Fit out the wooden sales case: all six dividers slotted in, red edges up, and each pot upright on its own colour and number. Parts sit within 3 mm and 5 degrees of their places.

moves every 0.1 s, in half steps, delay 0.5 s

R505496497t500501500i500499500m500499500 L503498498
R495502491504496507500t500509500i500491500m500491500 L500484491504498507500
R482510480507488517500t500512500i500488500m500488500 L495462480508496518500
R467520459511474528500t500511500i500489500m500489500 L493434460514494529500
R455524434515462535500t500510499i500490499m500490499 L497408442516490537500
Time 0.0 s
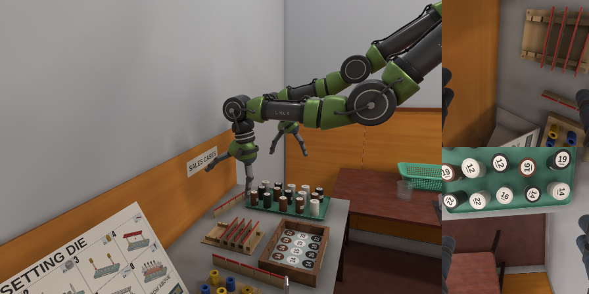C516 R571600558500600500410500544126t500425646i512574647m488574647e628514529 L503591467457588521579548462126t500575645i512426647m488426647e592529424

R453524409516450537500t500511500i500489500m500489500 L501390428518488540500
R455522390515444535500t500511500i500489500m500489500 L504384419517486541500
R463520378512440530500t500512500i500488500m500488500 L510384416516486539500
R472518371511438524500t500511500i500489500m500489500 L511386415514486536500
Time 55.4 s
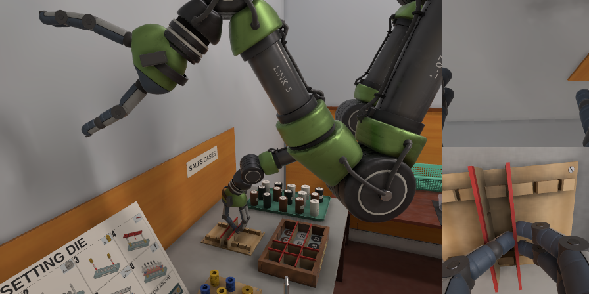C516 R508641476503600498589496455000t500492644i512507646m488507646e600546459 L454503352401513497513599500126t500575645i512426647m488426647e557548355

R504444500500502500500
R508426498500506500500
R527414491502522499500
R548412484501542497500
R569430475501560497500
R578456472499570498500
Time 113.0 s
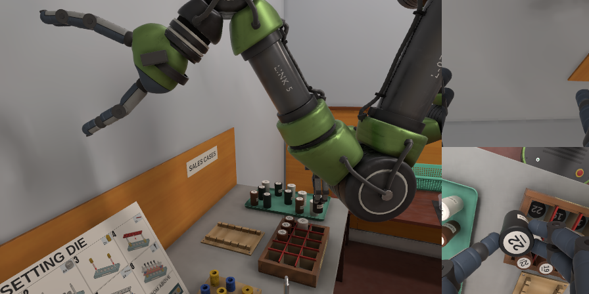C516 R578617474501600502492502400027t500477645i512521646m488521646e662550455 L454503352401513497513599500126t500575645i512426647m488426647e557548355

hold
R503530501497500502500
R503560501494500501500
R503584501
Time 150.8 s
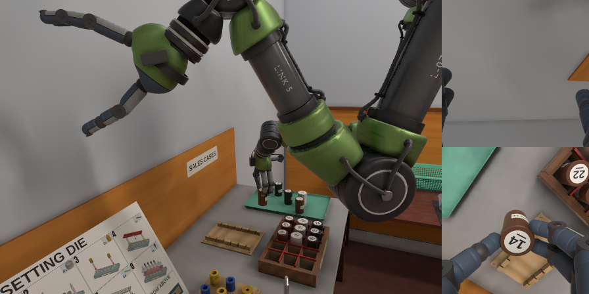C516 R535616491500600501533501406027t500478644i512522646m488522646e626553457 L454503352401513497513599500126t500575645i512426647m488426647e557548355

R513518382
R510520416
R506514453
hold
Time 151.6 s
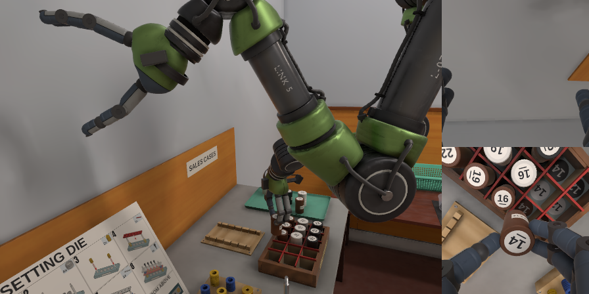C516 R539619448500600501533501406027t500478644i512522646m488522646e628553453 L454503352401513497513599501126t500575645i512426647m488426647e557548355

R502558503494500497500
R502582503
R502586503
R501570502
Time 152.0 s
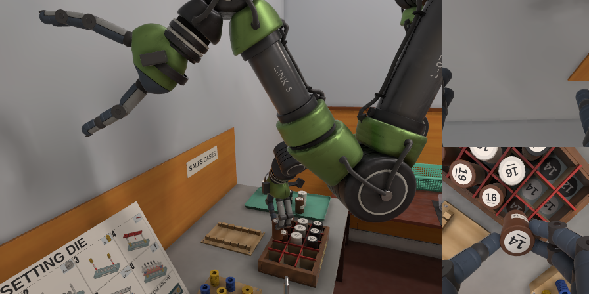C516 R539619447500600500533500406027t500478644i512522646m488522646e628553452 L454503352401513497513599500126t500575645i512426647m488426647e557548355

R503548501t500510497i500490497m500490497
R503526501t500503499i500497499m500497499
R503512501t500499500i500501500m500501500
Rt500498500i500502500m500502500
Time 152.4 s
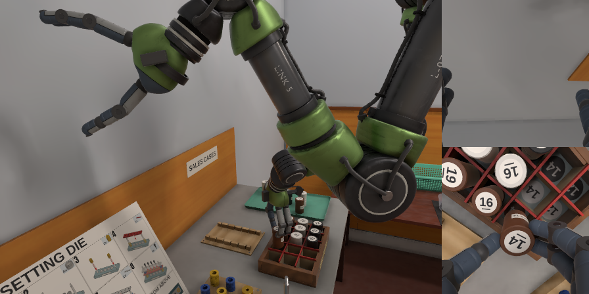C516 R539630447502600498533497406027t500478644i512522646m488522646e625553452 L454503352401513497513599500126t500575645i512426647m488426647e557548355

R503502501t500497500i500503500m500503500
Ri500503500m500503500
Rt500498500
Ri500502500m500503500
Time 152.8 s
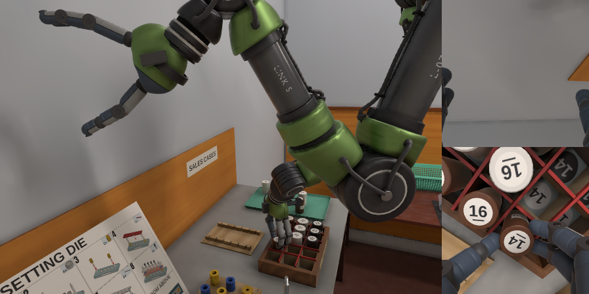C516 R539636447502600498533497406030t500476644i512523646m488523646e624553452 L454503352401513497513599500126t500575645i512426647m488426647e557548355

Rt500498501
R503482501i500501500
R503456501t500498501i500501500
R511436519
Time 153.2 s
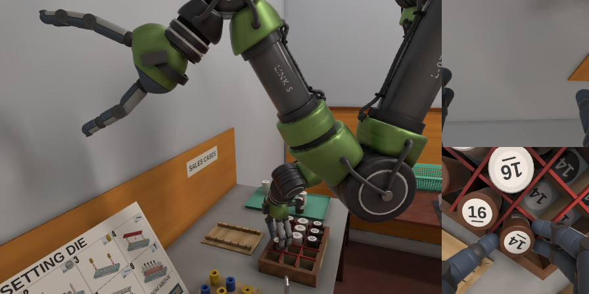C516 R539637448501600498533497406036t500473644i512527646m488526646e624553452 L454503352401513497513599500126t500575645i512426647m488426647e557548355

R529432555
R547446591
R563468618501500502500
R570484631
R572496634503500501500
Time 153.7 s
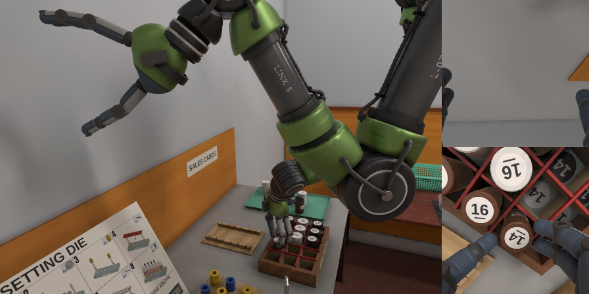C516 R539632448501600498533497406039t500471645i512528646m488528646e626553452 L454503352401513497513599500126t500575645i512426647m488426647e557548355

R570498635
R570500635
R571500637504500502500
R573500636
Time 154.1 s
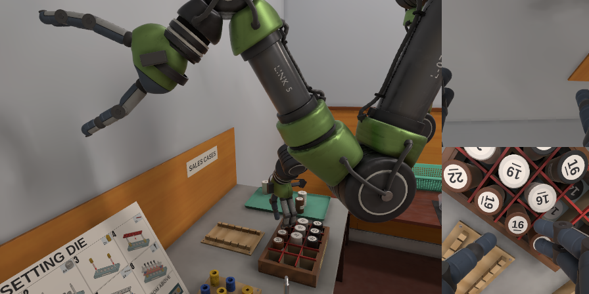C516 R547625464501600497533497406040t500471646i512528646m488528646e638554455 L454503352401513497513599500126t500575645i512426647m488426647e557548355

R571500637
R573502636504500500500
R564510625
R555524605
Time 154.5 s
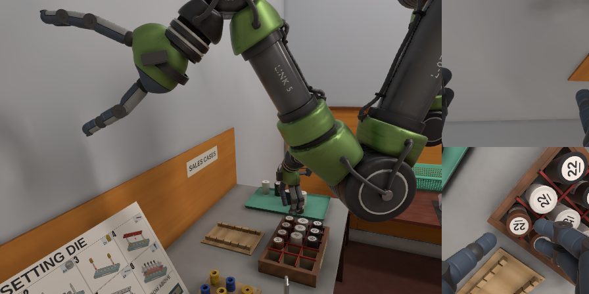C516 R558625486501600498533497406040t500471646i512528646m488528646e647553453 L454503352401513497513599500126t500575645i512426647m488426647e557548355

R538528575503500501500
R522522543
hold
hold
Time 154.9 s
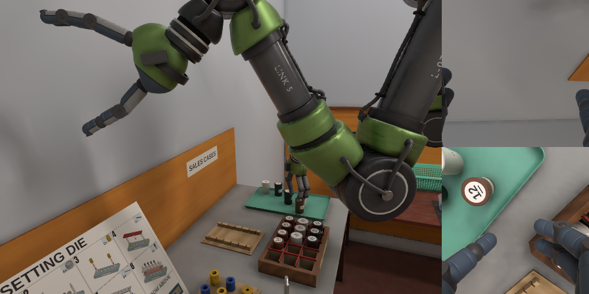C516 R569625507500600499533499406040t500471646i512528646m488528646e648553448 L454503352401513497513599500126t500575645i512426647m488426647e557548355

hold
hold
R502514499
R500530500
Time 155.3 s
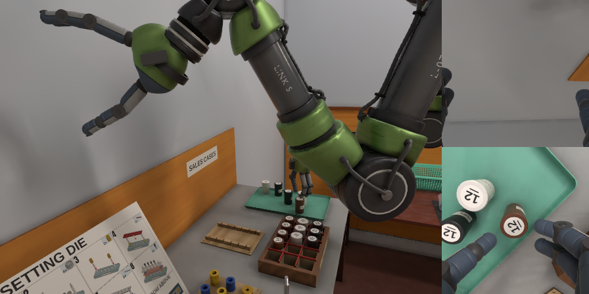C516 R574629517500600499533499406040t500471646i512528646m488528646e645553448 L454503352401513497513599500126t500575645i512426647m488426647e557548355

R500542500
R500544500t500504500i500496500m500496500
R500534500t500505500m500495500
R503522501t500505500i500496500
Rt500505500i500496500m500495500
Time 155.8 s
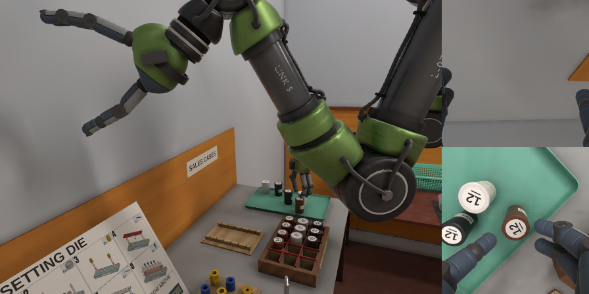C516 R574630517500600500533500406040t500471646i512528646m488528646e645553448 L454503352401513497513599500126t500575645i512426647m488426647e557548355

Rt500501500i500499500m500499500
R502500499t500506498i500496499m500496499
Rt500512496i500492498m500491498
Rt500516494i500488497m500488496
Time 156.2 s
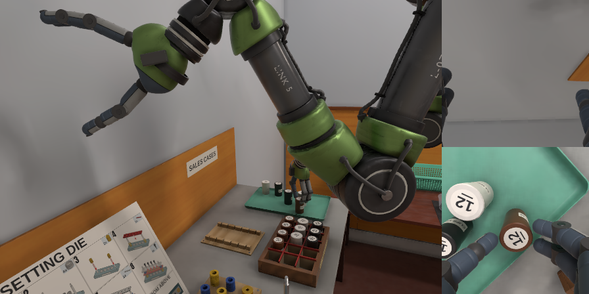C516 R573637517500600500533500406033t500475646i512525646m488525646e644553449 L454503352401513497513599500126t500575645i512426647m488426647e557548355

Rm500488496
R502488499t500515495i500488497m500487496
R502468499
R501436497i500488496
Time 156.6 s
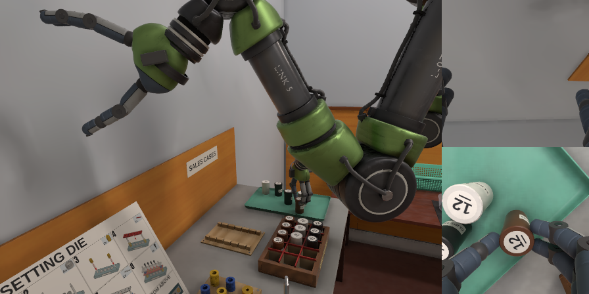C516 R574637517500600500533500406030t500477645i512523646m488523647e644553449 L454503352401513497513599500126t500575645i512426647m488426647e557548355

R499402494
R487390473
R472404438
R455434404
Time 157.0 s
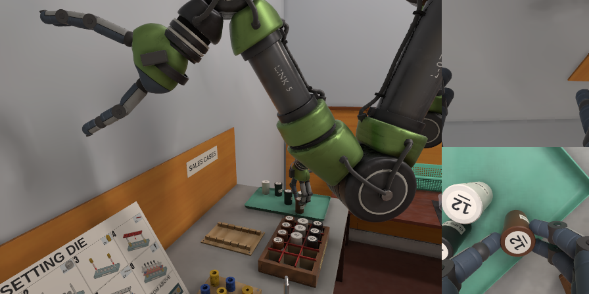C516 R574637517500600500533500406027t500478645i512522646m488523646e644553449 L454503352401513497513599500126t500575645i512426647m488426647e557548355

R444464382
R439486372
R437496368
R435500369500500500500
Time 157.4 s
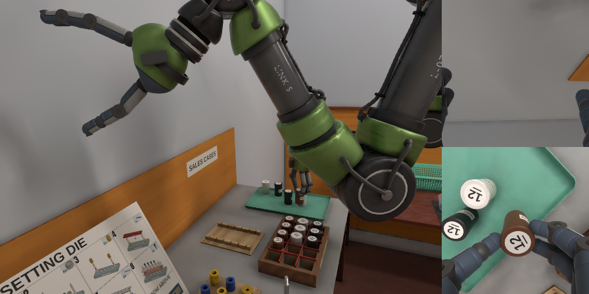C516 R573623515500600500533500406027t500478645i512522646m488523646e648553447 L454503352401513497513599500126t500575645i512426647m488426647e557548355

R436500366
R436500366
R436500366
R436502366
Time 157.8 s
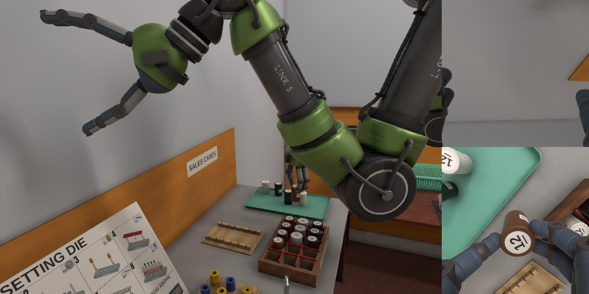C516 R564616496500600501533500406027t500478645i512522646m488523646e650553451 L454503352401513497513599500126t500575645i512426647m488426647e557548355

R436502366
R436502366
R436502366
R440506378
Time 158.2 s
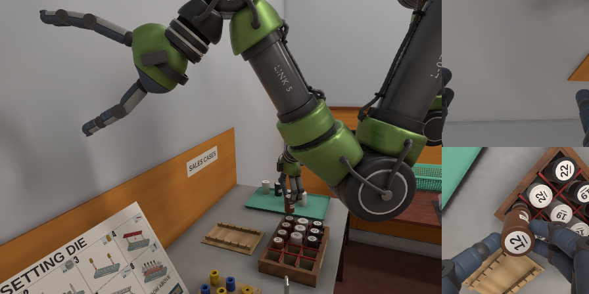C516 R553616475500600501533501406027t500478645i512522646m488523646e644553455 L454503352401513497513599500126t500575645i512426647m488426647e557548355

R451516397
R466518427
R483514459
R495506482
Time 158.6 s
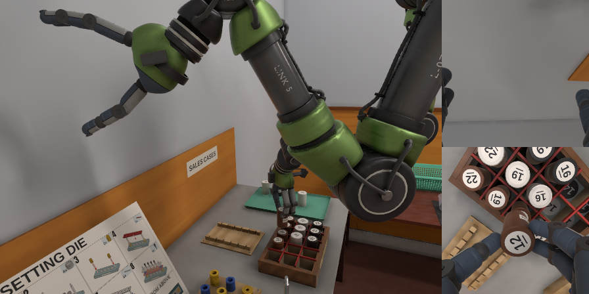C516 R542617454500600501533501406027t500478645i512522646m488523646e631553454 L454503352401513497513599500126t500575645i512426647m488426647e557548355

hold
hold
hold
R502526503496500500500
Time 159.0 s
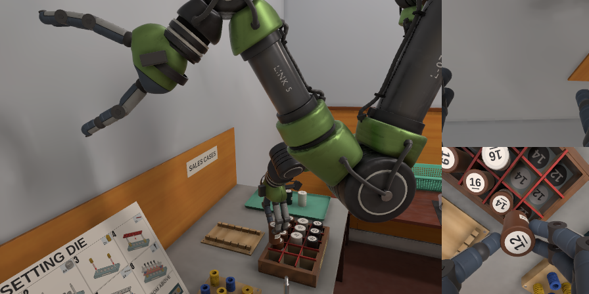C516 R534619438500600501533501406027t500478645i512522646m488523646e621552449 L454503351401513497513599501126t500575645i512426647m488426647e557548355

R501554506492500498500
R503580505
R503584505
R504570502
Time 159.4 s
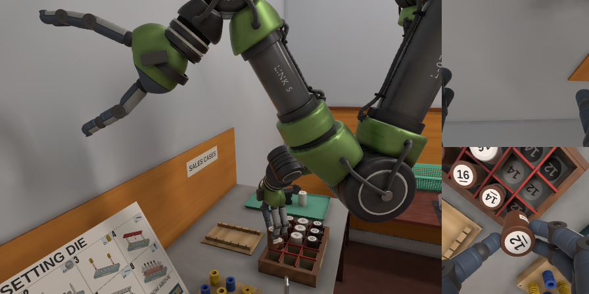C516 R534620437500600501533500406027t500478645i512522646m488523646e620552449 L454503352401513497513599500126t500575645i512426647m488426647e557548355

R503548501t500510497i500491497m500490497
R503526501t500504499i500497499m500496499
R503512501t500499500i500501500m500501500
R503504501t500498500i500502500m500502500
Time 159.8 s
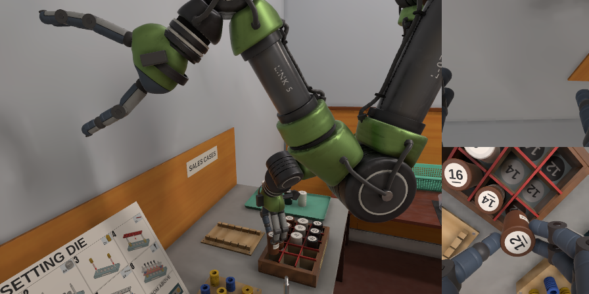C516 R534628437501600497533497406027t500478645i512522646m488523646e618552449 L454503352401513497513599501126t500575645i512426647m488426647e557548355

Rt500497500i500503500m500503500
Rt500497500i500503500m500503500
Ri500503500m500503500
Rt500498500
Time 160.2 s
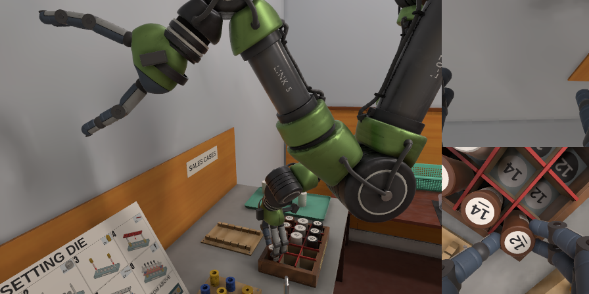C516 R534636437501600497533497406029t500477645i512523646m488523646e616551448 L454503352401513497513599501126t500575645i512426647m488426647e557548355

Rt500498500
R503484501t500498500
R504460502
R505438520
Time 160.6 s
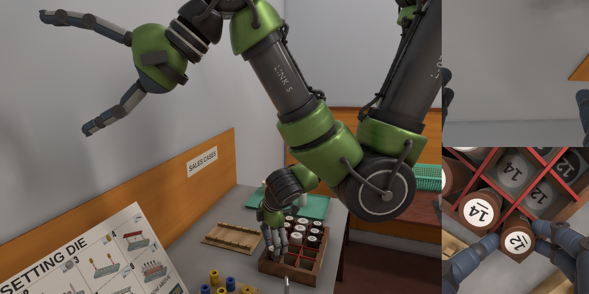C516 R534637437501600497533497406037t500474645i512527646m488527647e616551448 L454503352401513497513599500126t500575645i512426647m488426647e557548355

R508426555
R510436591
R514458618
R516478633503500501500
R517492640
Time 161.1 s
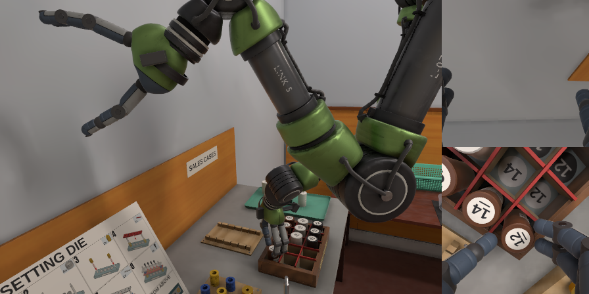C516 R534632438501600497533497406039t500472645i512528646m488528647e618552449 L454503352401513497513599501126t500575645i512426647m488426647e557548355

R518496641
R517498640
R517498640
R518498641
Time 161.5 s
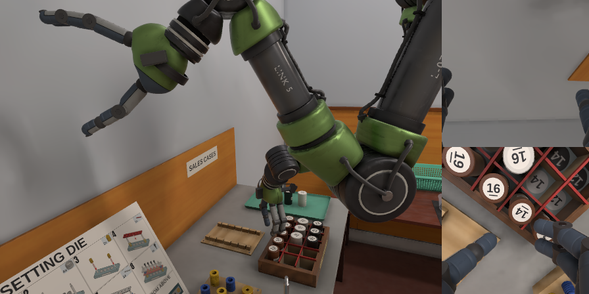C516 R535624454501600497533496406039t500472645i512528646m488528647e625553453 L454503352401513497513599500126t500575645i512426647m488426647e557548355

R518498641503500501500
R517498642
R517500642
R517500640503500501500
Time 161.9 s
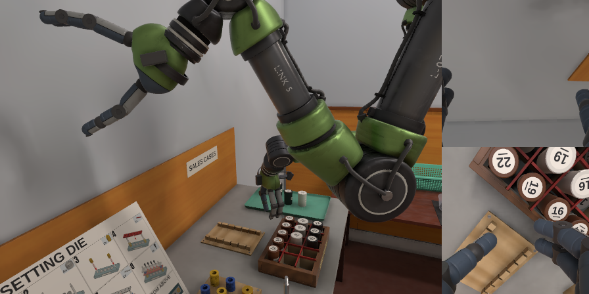C516 R538624477501600497533497406039t500472645i512528646m488528647e628553455 L454503352401513497513599500126t500575645i512426647m488426647e557548355

R517498640
R517498640504502502500
R518498641
R517498642
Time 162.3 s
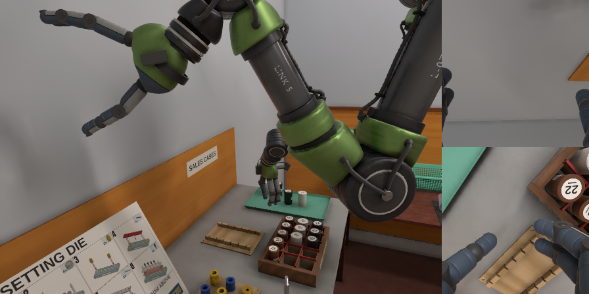C516 R540624499501600498533497406039t500472645i512528646m488528647e627553458 L454503352401513497513599500126t500575645i512426647m488426647e557548355

R517498642503500501500
R518498641
R517500640
R517504640503500501500
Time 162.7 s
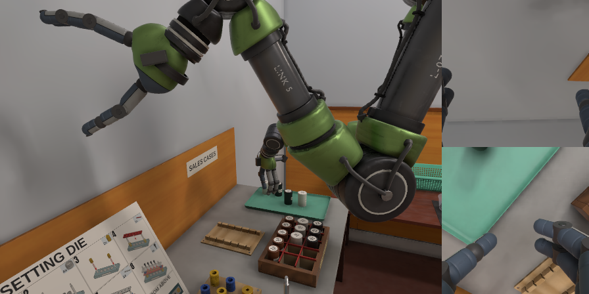C516 R542624522500600498533498406039t500472645i512528646m488528647e622552463 L454503352401513497513599500126t500575645i512426647m488426647e557548355

R516514625
R513528601
R511532568
R506522535
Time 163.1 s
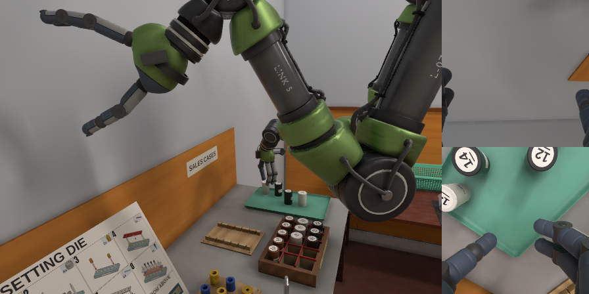C516 R545624545500600499533499406039t500472645i512528646m488528647e615549474 L454503352401513497513599500126t500575645i512426647m488426647e557548355

hold
hold
R502498499
hold
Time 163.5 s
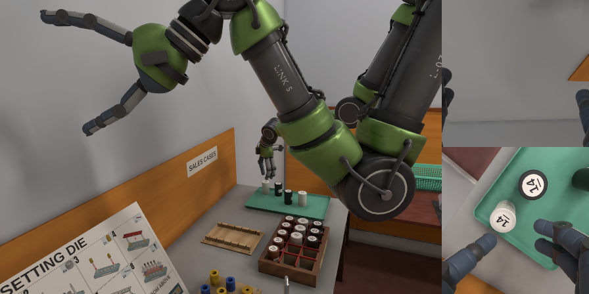C516 R547628562500600499533499406039t500472645i512528646m488528647e608544486 L454503352401513497513599500126t500575645i512426647m488426647e557548355

hold
R500514500
R497532499
R499544498
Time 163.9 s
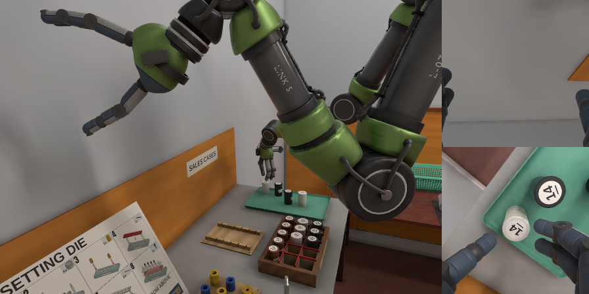C516 R547629564500600500533500406039t500472645i512528646m488528647e607543487 L454503352401513497513599500126t500575645i512426647m488426647e557548355

R499542498t500503500i500496500m500496500
R501532497t500504500m500495500
R502518499i500495500m500495500
Rt500504500i500496500m500495500
R503502498t500504500i500496500m500496500
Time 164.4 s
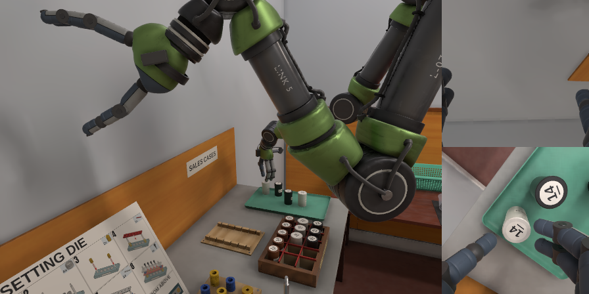C516 R547632564500600500533500405039t500472645i512528646m488528647e605541489 L454503352401513497513599500126t500575645i512426647m488426647e557548355

R502500499t500503499i500498499m500498499
Rt500508497i500494498m500493498
Rt500514495i500490497m500489496
Rt500515495i500489497m500488496
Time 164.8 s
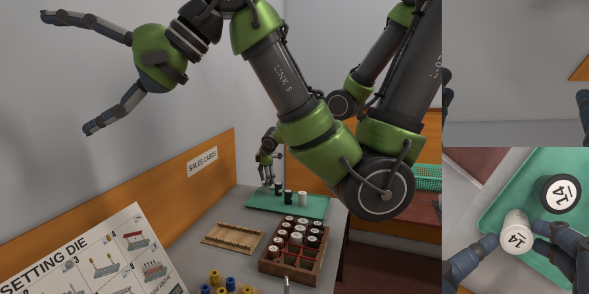C516 R546637564500600500533500406032t500475645i512524646m488524647e603540492 L454503352401513497513599500126t500575645i512426647m488426647e557548355

R502488499i500488497
R502468499m500488497
R502436496
R502400492
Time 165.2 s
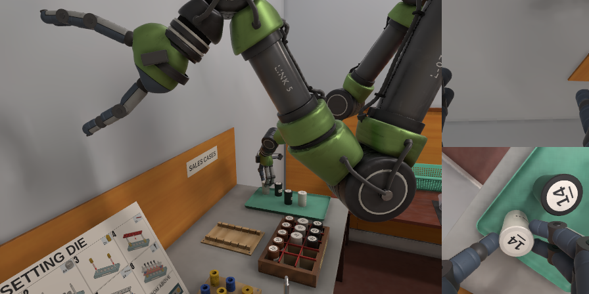C516 R546638564500600500533500406028t500477644i512522646m488522646e603539492 L454503352401513497513599500126t500575645i512426647m488426647e557548355

R503388469
R504400431
R506432393
R507462370
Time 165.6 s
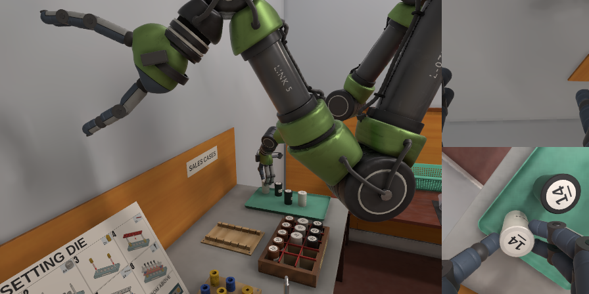C516 R546634565500600500533500405028t500477644i512522646m488522646e605541490 L454503352401513497513599500126t500575645i512426647m488426647e557548355

R507484358
R505496355
R507500354
R507500354500500500500
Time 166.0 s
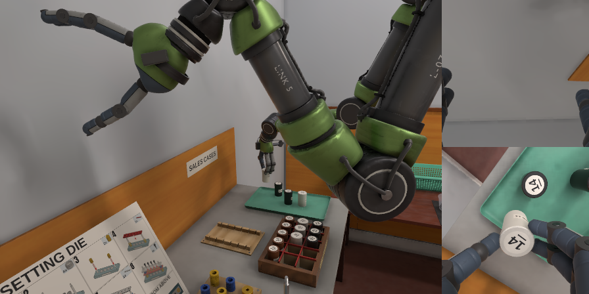C516 R547618556500600500533500406027t500477644i512522646m488522646e613547479 L454503352401513497513599500126t500575645i512426647m488426647e557548355

R507500354
R507500354
R506500356
R506500356
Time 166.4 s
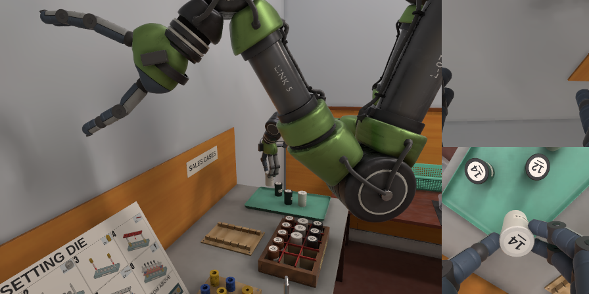C516 R547616534500600501533501406027t500477644i512522646m488522646e622552466 L454503352401513497513599500126t500575645i512426647m488426647e557548355

R506500356
R508502355
R508502355
R508500355
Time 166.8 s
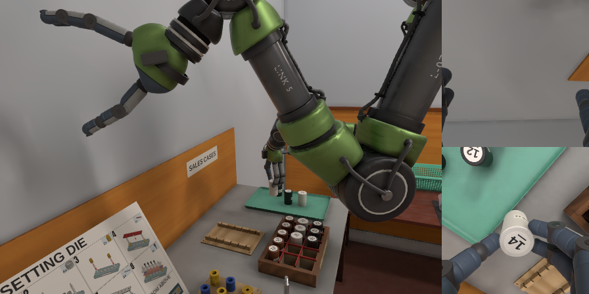C516 R548616510500600501533501406027t500477644i512522646m488522646e632554457 L454503352401513497513599500126t500575645i512426647m488426647e557548355

R507500354
R505500355
R505502355
R505504355
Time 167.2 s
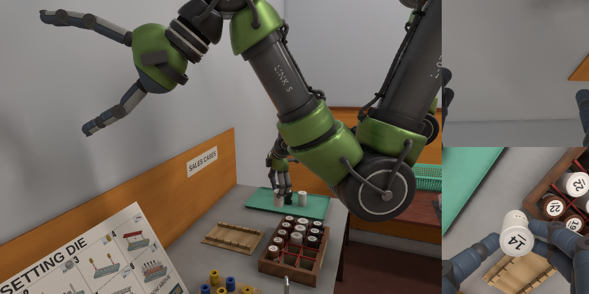C516 R548616487500600501533501406027t500477644i512522646m488522646e639554454 L454503352401513497513599500126t500575645i512426647m488426647e557548355

R506508365
R505516387
R505520419
R503514452
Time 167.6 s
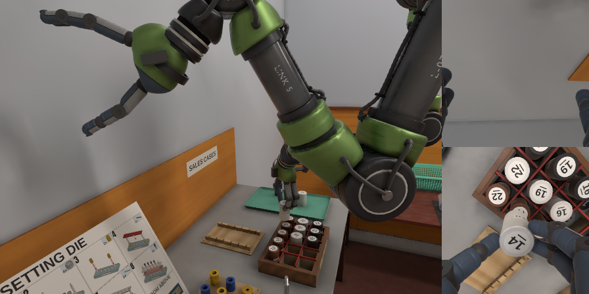C516 R549617464500600502533502406027t500477644i512522646m488522646e641554455 L454503352401513497513599500126t500575645i512426647m488426647e557548355

hold
hold
hold
hold
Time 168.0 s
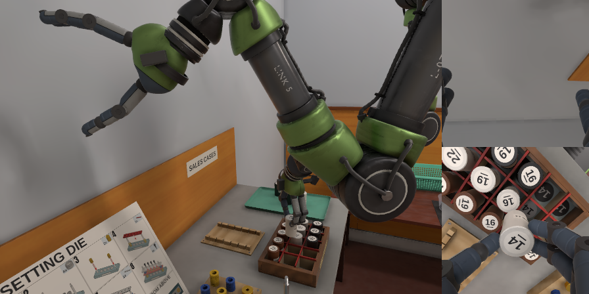C516 R550619445500600501533502406027t500477644i512522646m488522646e637554455 L454503352401513497513599500126t500575645i512426647m488426647e557548355

R502528503496500498500
R502556503494498497500
R502582503
R502584503
R503570501498500501500
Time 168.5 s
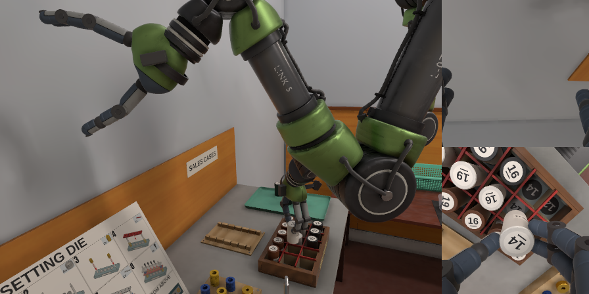C516 R550620442500600501533501406027t500477644i512522646m488522646e636554455 L454503352401513497513599500126t500575645i512426647m488426647e557548355

R503548501t500510497i500491497m500490497
R503528501t500503499i500497499m500497499
Rt500499500i500501500m500501500
Rt500498500i500502500m500502500
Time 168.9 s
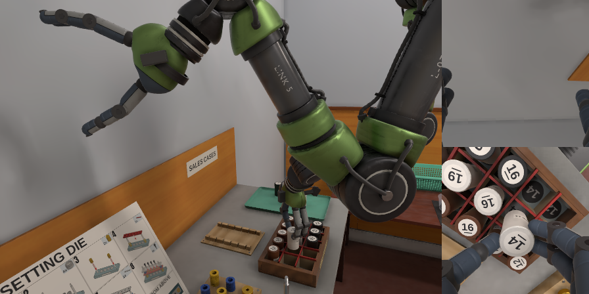C516 R550628442502600498533498406027t500477644i512522646m488522646e634554454 L454503352401513497513599500126t500575645i512426647m488426647e557548355

R503502501t500497500i500503500m500503500
Rt500497500i500503500m500503500
hold
Ri500503500m500503500
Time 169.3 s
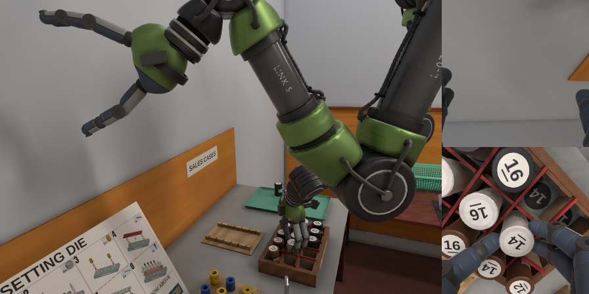C516 R550636442501600498533497406029t500477644i512522646m488522646e633554454 L454503352401513497513599500126t500575645i512426647m488426647e557548355

Rt500499501
R503484501
R503458501t500499501
R508436518
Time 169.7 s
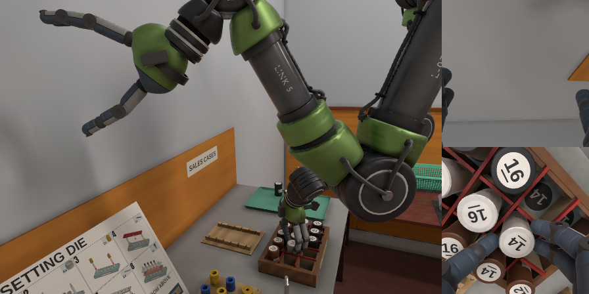C516 R550637442501600498533497406035t500473644i512525646m488525647e633554454 L454503352401513497513599500126t500575645i512426647m488426647e557548355

R520426551t500499500
R533436587
R542458614503500501500
R547478627
